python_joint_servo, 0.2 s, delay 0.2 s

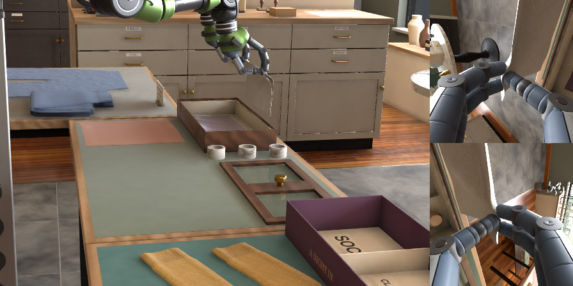R joints -24 14 81 -5 -87 30, 635 -40 215, 75 -7 -66, 65 -6 76, 0, tips 0 -11 143, 12 2 145, -12 1 145. L joints -4 11 85 0 -87 -1, 657 174 215, 75 -7 -65, -65 6 -76, 0, tips 0 11 143, 12 -3 144, -12 -2 144. Torso joints 815. Base. Camera -121 -1893 545, 31 91 -27, 95 -31 2
right.servo_j([-0.421, 0.244, 1.419, -0.080, -1.523, 0.515])
right.gripper.move(0.000)
right.move_thumb(0.000, -0.011, 0.143)
right.move_index(0.012, 0.002, 0.145)
right.move_middle(-0.012, 0.001, 0.145)
left.servo_j([-0.078, 0.193, 1.486, 0.002, -1.518, -0.020])
left.gripper.move(0.000)
left.move_thumb(0.000, 0.011, 0.143)
left.move_index(0.012, -0.003, 0.144)
left.move_middle(-0.012, -0.002, 0.144)
torso.move(0.815)
base.move(0.000, 0.000, 0.000)

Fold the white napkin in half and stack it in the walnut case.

right.servo_j([-0.453, 0.438, 1.110, -0.103, -1.382, 0.557])
right.move_thumb(0.000, -0.003, 0.140)
right.move_index(0.012, -0.006, 0.141)
right.move_middle(-0.012, -0.005, 0.142)
left.servo_j([0.013, 0.328, 1.278, 0.020, -1.408, -0.114])
left.move_thumb(0.000, 0.003, 0.139)
left.move_index(0.012, 0.004, 0.141)
left.move_middle(-0.012, 0.003, 0.141)
